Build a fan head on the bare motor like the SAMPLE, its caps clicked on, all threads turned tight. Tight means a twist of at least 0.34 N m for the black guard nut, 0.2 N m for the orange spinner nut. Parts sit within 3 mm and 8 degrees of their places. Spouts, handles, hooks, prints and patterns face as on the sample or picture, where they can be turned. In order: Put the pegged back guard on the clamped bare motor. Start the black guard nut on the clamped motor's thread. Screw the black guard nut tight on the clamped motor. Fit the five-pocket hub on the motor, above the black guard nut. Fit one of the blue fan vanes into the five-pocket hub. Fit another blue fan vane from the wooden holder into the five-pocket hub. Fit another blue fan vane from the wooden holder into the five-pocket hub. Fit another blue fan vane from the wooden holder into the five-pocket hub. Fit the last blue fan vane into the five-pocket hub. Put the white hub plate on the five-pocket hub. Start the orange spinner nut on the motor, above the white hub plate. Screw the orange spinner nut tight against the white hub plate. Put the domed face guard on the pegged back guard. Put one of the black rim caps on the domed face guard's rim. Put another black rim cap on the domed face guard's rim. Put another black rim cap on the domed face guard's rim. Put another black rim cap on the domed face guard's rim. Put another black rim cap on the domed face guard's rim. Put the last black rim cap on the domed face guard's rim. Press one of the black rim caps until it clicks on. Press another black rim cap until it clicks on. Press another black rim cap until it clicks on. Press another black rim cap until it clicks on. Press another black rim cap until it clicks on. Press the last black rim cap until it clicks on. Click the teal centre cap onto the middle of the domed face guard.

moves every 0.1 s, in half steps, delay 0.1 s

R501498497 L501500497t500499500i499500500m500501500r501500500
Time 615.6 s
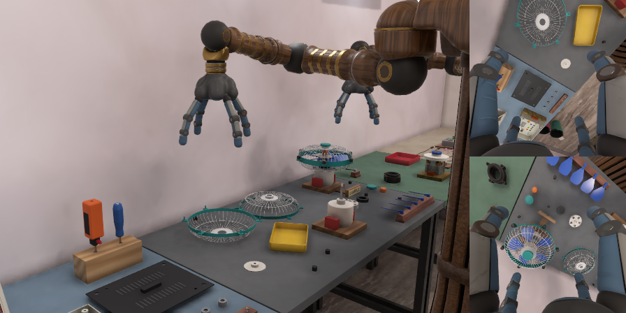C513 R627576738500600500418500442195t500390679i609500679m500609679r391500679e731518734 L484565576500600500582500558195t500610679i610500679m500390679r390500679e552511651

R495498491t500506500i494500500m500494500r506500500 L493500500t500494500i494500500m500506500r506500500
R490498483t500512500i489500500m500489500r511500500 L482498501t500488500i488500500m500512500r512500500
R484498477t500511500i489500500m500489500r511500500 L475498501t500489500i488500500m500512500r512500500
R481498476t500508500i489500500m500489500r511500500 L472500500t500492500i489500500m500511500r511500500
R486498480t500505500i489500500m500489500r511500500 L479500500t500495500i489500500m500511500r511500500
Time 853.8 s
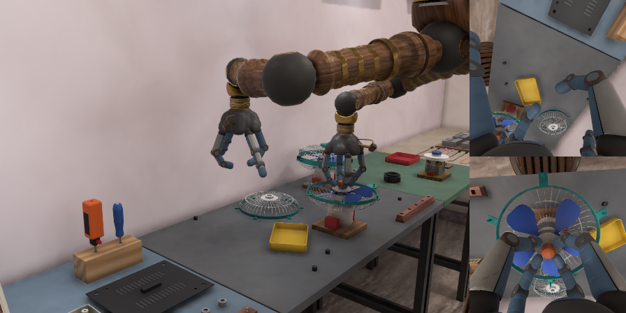C513 R593619640501600501402501481038t500471678i529500678m500528679r471500679e660535718 L501590580501600500409501458046t500533663i646500657m500467663r356500660e526517479

R504498500500400500500
R504498500499400498500e479450503
R503498501499400498500
R502498499500400500500e480452502
R502500499498400501500
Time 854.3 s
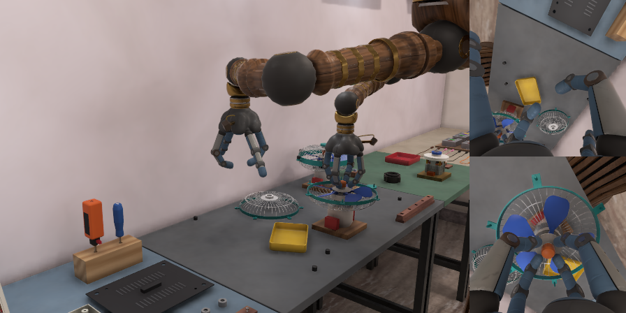C513 R593619640501600501459501409038t500471678i529500678m500528679r471500679e654522719 L501590580501600500409501458046t500533663i646500657m500467663r356500660e526517479

R503498501500400500500e480456498
R503498501500400500500
R504498500500400500500e481458495
R504498500500402500500
R503498501498404501500e485460495
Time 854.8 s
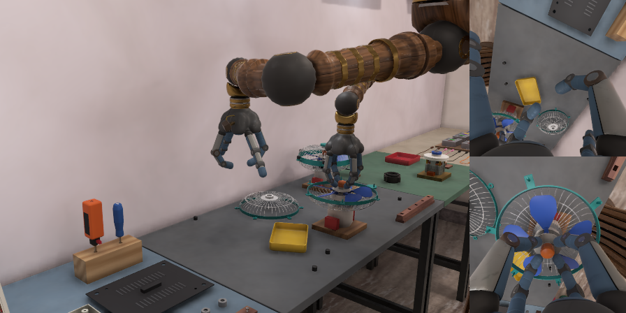C513 R593619640500600501550501414038t500471678i529500678m500528679r471500679e649510718 L501590580501600500409501458046t500533663i646500657m500467663r356500660e526517479

R503500501498404501500
R503498501500404500500
R504498500500406500500e483466491
R503498501500414500500
R503498501500426500500
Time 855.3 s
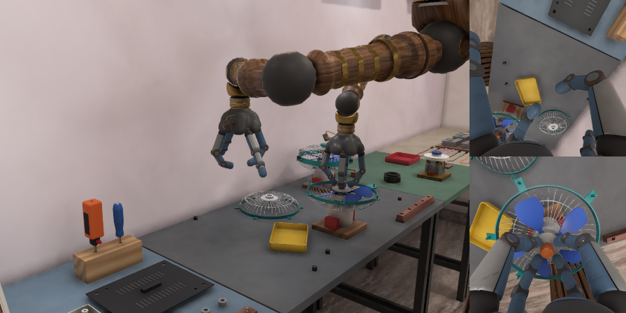C513 R593619640500600500599500486038t500471678i529500678m500528679r471500679e645500716 L501590580501600500409501458046t500533663i646500657m500467663r356500660e526517479

R503498501500454500500
R502498499498482501500
R503500501
hold
hold
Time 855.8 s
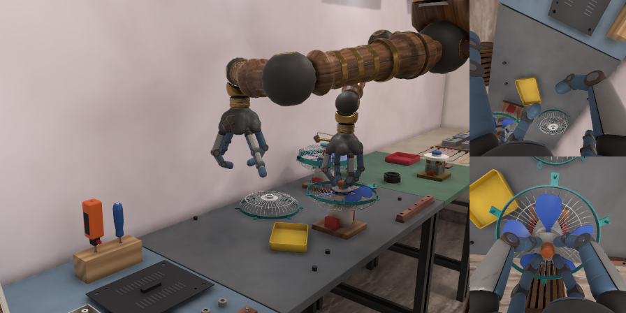C513 R593619640499600500599501515038t500471678i529500678m500528679r471500679e645499716 L501590580501600500409501458046t500533663i646500657m500467663r356500660e526517479

hold
Rt500503500i497500500m500495500r504500500
R503498501500502500500t500504500i496500500
Rm500494499r505500500
Rt500504500i496500500m500494499r505500500
Rt500504500i496500500m500495500r505500500
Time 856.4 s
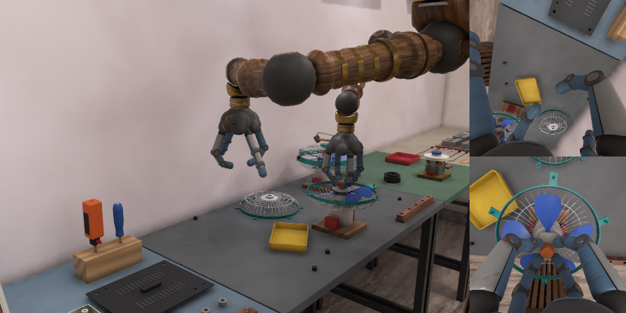C513 R593619640500600500599500513030t500474678i526500678m500524679r475500679e645499716 L501590580501600500409501458046t500533663i646500657m500467663r356500660e526517479

R503500498500506500500t500504501i496500501r500501500e496500498
R504500500500532500500t500499500i496500500m500501500e500508500
R503500501500560500500i498500500
R503500501500582500500t500510495i489500494m500487493r513500494
R504500500501592502500t500518491i478500486m500474486r525499486e510532506
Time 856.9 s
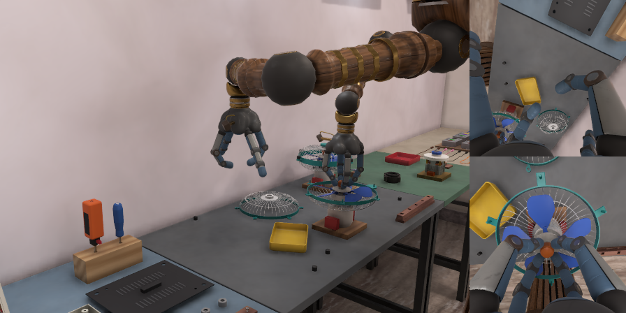C513 R593619640500600500600500490027t500475679i522500679m500522679r476501679e645500717 L501590580501600500409501458046t500533663i646500657m500467663r356500660e526516479

R503500498501596502500t500523487i470500480m500467479r533499479
R502498499500598500500r532499480
R503498501500598500500i472500482m500469480e516538507
R503498501500598500500
R503498501500598500500m499469480
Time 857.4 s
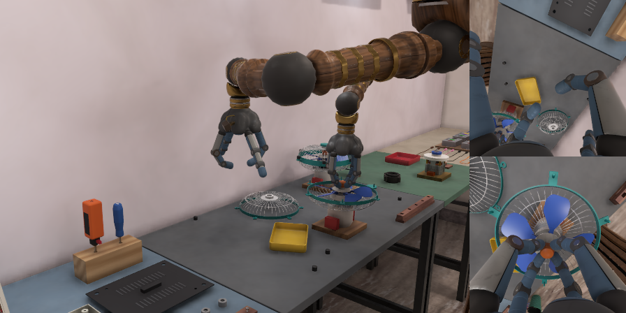C513 R593620640499600500546501411022t500478678i520500678m501520678r479501678e651513719 L501590580501600500409501458046t500533663i646500657m500467663r356500660e526517479

R504498502500598500500e512536500
R504498502500588500500
R504498502502574499500
R504498502502550499500i471504482m493469480r530493481
R504498502500522500500i471506481r529490481
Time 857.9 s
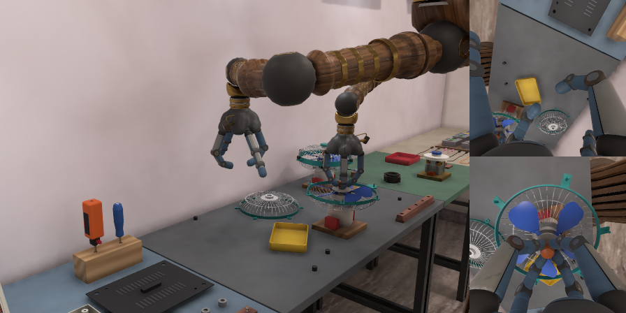C513 R593620639500600501469501405020t500479678i521496678m507519678r480506678e654522719 L501590580501600500409501458046t500533663i646500657m500467663r356500660e526517479

Ri471507481m489469480
Ri471508481m488469480r529489482
Ri471509481r529488481
R504498502500516500500
R504498502500544500500t501520488i471509481m487469479r529487481
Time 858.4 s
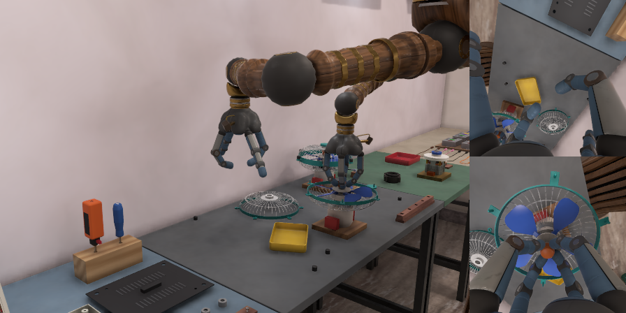C513 R593620639500600500464500407020t500479678i520497678m506519678r480506678e654522719 L501590580501600500409501458046t500533663i646500657m500467663r356500660e526517479

R504498502500558500500e509524499
R504498502500560500500t501521488i471509481m487469479r530486481
R505498501502544499500
R506498503502520499500t501521487i471510481m485469479r530485480
Rt501520488i472512481r530484480
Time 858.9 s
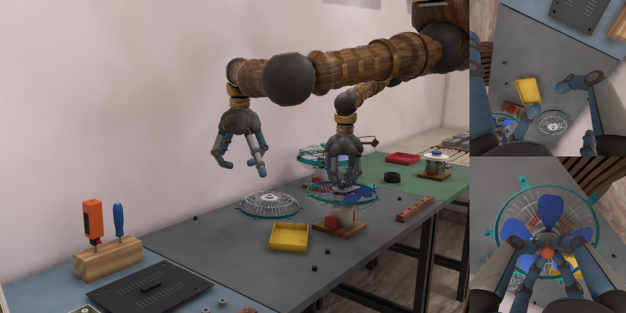C513 R593620639501600500428500430020t500479678i520497678m506519678r480506678e657528719 L501590580501600500409501458046t500533663i646500657m500467663r356500660e526517479

Rt501520488m484468479r530483480
Rt501521488i472513482m483468479
R506498503500518500500t502521488r530482480
R505498501500542500500t502521488
R505498501500554500500t502520487i472513481m482468478e507522496
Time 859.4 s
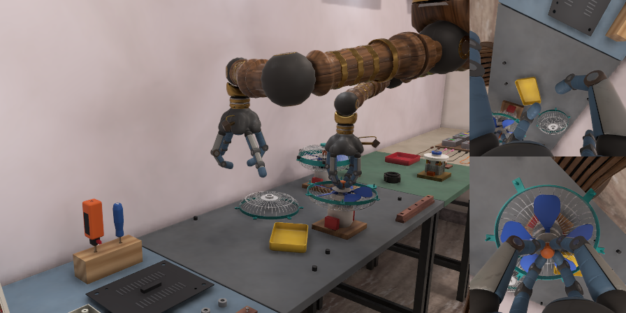C513 R593620639500600500422500438021t500479678i520498678m506520678r480505678e657529719 L501590580501600500409501458046t500533663i646500657m500467663r356500660e526517479

R506498503502554499500t502521487i472514482r530481480
R505498501502540499500t502521488m481468478
R505498501500520500500t502520488i473516482m480468478r531480479
Rt502520488i473517482
Rt502520488i473518482r530481479
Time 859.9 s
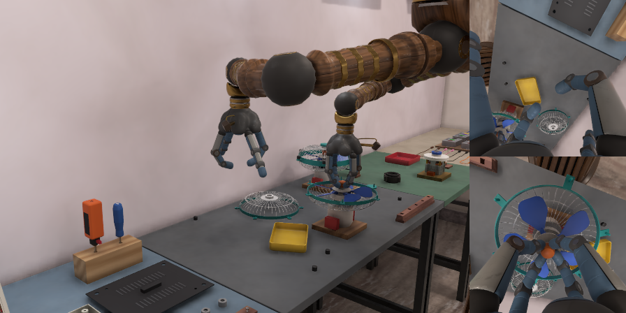C513 R593620640500600500406500465020t500480678i520497678m505520678r480504678e660534719 L501590580501600500409501458046t500533663i646500657m500467663r356500660e526517479

Rt502519489i473516482m483468478r530484480
Rt501509495i486505493m493483491r516494492
Rt500499500i500500501m500499500r501500500
Ri501501500m499501500r499499500
R505498501502504499500t500499500i501502500m498501500r498498500
R505500501500524500500t500498499i502502499m498501499r498498499
R503502501500554500500t500497500i503501499m498502499r497499499
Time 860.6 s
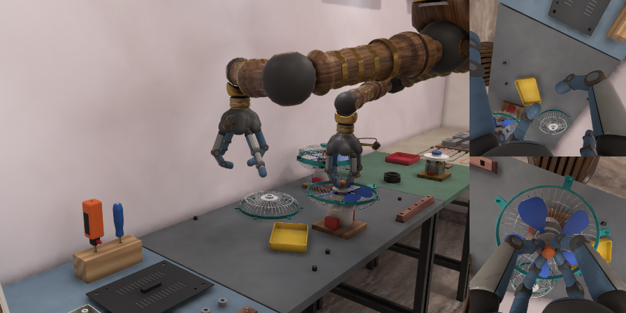C513 R593620640501600500405501469025t500478678i523496679m507523679r478504679e660536718 L501590580501600500409501458046t500533663i646500657m500467663r356500660e526517479

R503504501500570500500t500495500i506502499m495506499r494498500e511536491
R503504501500572500500t500495501i506503501m494507500r495497501
R503504498500552500500i504503501m494506500r496497501
R503502498500522500500m498502501
hold
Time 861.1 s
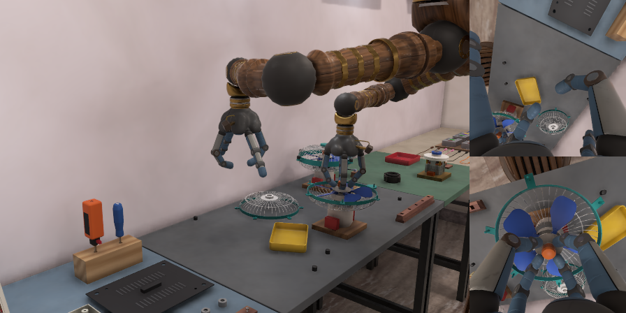C513 R593621640501600499402501521038t500472678i529499678m500529678r472501678e663544717 L501590580501600500409501458046t500533663i646500657m500467663r356500660e526517479

R503498501m500499500r499499500
Rr500499500
Rt500505500i496500500m500494499r504499500
Rm500495500
Rt500505500i496500500m500495500r505500500
Rt500505500i495500500m500495500r505500500
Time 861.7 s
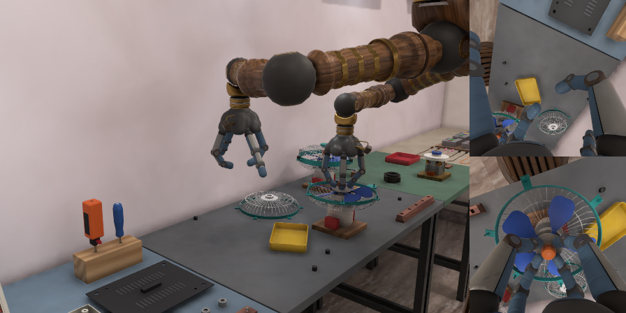C513 R593621640501600499403501523030t500476679i526500679m500525679r475500679e663544717 L501590580501600500409501458046t500533663i646500657m500467663r356500660e526517479

R503498501500498500500t500505500m500495500r505500500
Rt500505500i495500500m500498500r505500500
R503500501501480502500t500499500i501500500m500500499r505500500
R503500501501450502500t500506497i492500496m500491496r507500496e485470506
R503500501500424500500t500515491i479499488m501478488r519501488
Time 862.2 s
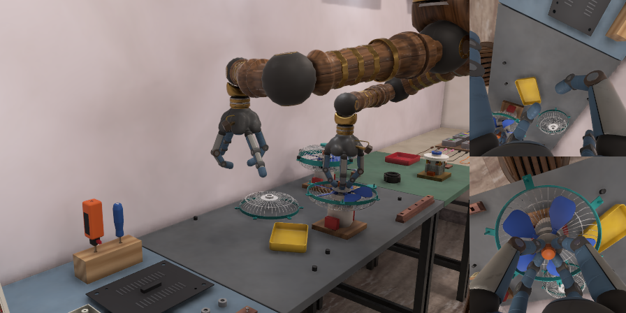C513 R593621640501600500401501516025t500479680i523500680m499524680r479499680e663543717 L501590580501600500409501458046t500533663i646500657m500467663r356500660e526517479

R502500499500408500500t500523487i469498481m502468481r528502481e476450507
R502498499500402500500t500519489i473495484m506473484r524505485
R502496499500400500500t500520488i471491482m511471482r527510483
R503496501500398500500t500523485i469487479m516467478r531514478e477448504
R503496501500398500500i470483479m519468478r530518479
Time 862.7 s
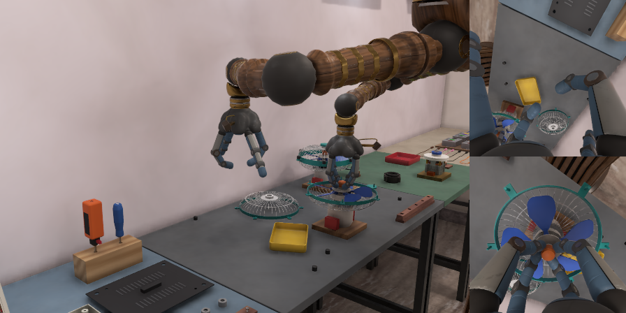C513 R594621640501600501427501431018t500482678i518510677m488520677r482489677e656527719 L501590580501600500409501458046t500533663i646500657m500467663r356500660e526517479

R500494500500398500500t499523486i472478480m522468479r529521480e478450502
R502494496498398501500t499522486i472473480m525471480r525523483e478450499
R506492494498398501500t499522486i473468480m527473481r521526485
R506490494500396500500t498521487m530475482r518529486
R509492495500396500500t498522486i474466481m532475482e478452494
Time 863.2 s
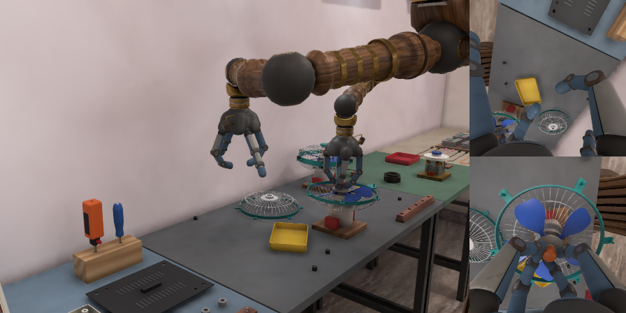C513 R593622640500600501503501400011t500484677i515518674m484514675r490487674e652517719 L501590580501600500409501458046t500533663i646500657m500467663r356500660e526517478

R509492495498396501500t498522485m532474481e480448493
R510492497500396500500t497522485
R511492498499398498500t497522485
R512492500499402498500t497522486r520528485
R511494503500414500500t497522485e488466495
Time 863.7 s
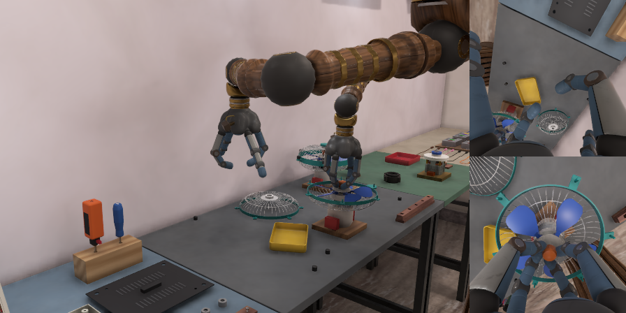C513 R592621639500600501584501446013t500483677i517516675m487515676r489488674e646506717 L501590580501600500409501458046t500533663i646500657m500467663r356500660e526516478

R510494506500430500500t497523485e489468493
R510496508500460500500t498523485i466473477
Rt500523486i464492478m504470479r525506482
R505498516501500502500
hold
